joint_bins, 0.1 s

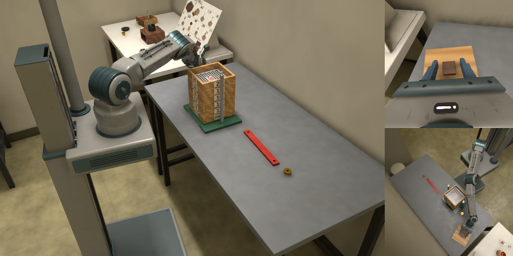R joints -37 86 34 51 61 -35 103, 632 595 55, 71 35 -62, 44 -90 0, 55. Torso joints 594. Base. Camera 57 -1076 950, 20 78 -59, 96 -28 -5

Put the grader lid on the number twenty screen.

128 129 128 127 127 128 129 127 128 128 128 128
